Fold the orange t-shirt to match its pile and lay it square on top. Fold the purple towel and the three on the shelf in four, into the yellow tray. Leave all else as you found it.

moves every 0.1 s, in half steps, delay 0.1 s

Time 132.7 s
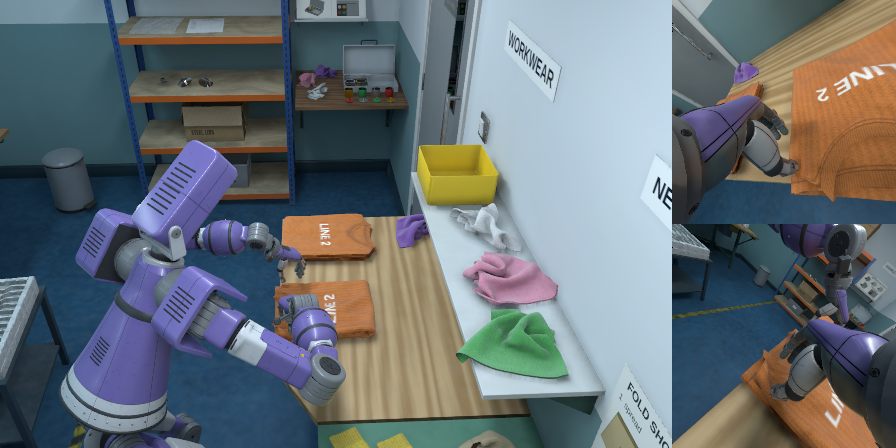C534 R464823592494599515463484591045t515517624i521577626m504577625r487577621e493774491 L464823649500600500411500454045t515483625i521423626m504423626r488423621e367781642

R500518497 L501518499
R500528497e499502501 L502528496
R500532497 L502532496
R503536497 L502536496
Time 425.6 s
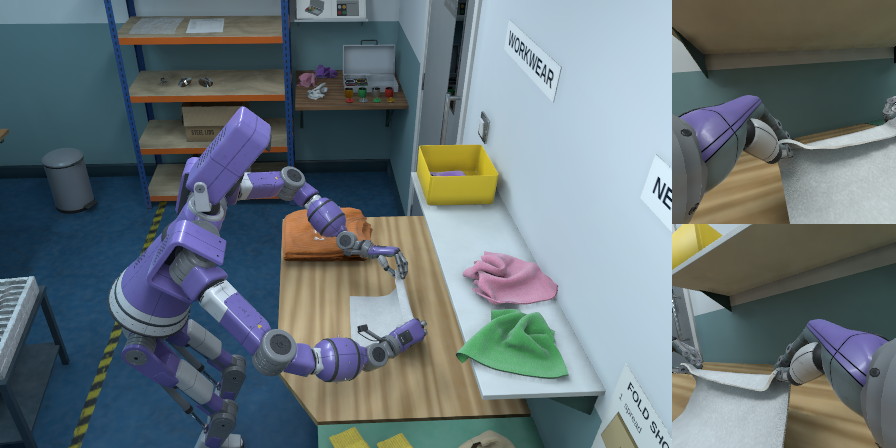C534 R561812579528552581585447505000t513540625i522550626m506553626r487547621e462776515 L557813638551567446419558495000t516462625i521450626m506450625r487453622e459761702

hold
hold
hold
hold
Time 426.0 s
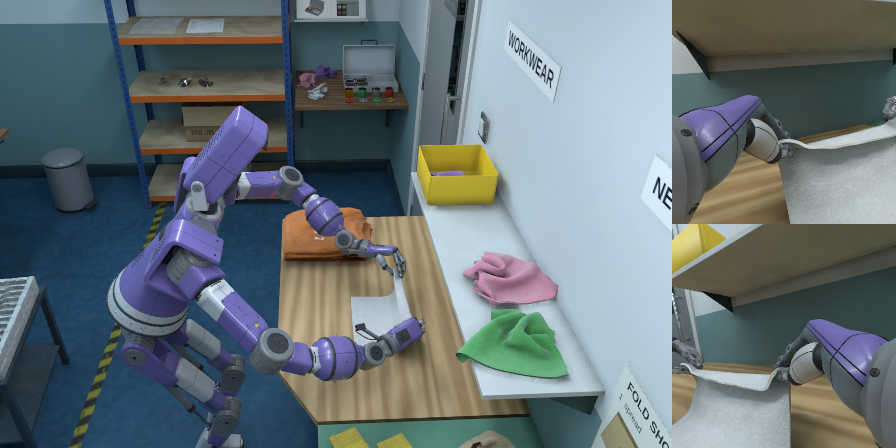C534 R560811579528552581585447505000t513540625i522550626m506553626r487547621e461776515 L556812639552567446419559495000t516462625i521450626m506450625r487453622e459761702

hold
hold
hold
hold
hold
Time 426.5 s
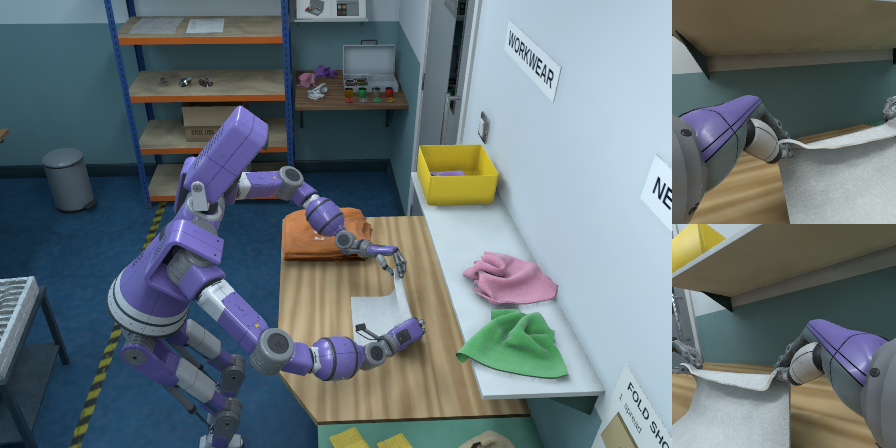C534 R560811579528552581585447505000t513540625i522550626m506553626r487547621e461776515 L556812639552567446419559495000t516462625i521450626m506450625r487453622e459761702

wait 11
R492500500 L492498500
R482500499 L482496499502498500500
R476500497498502500500 L476496499504498500500
R472498498498502498500 L472498498506498500500
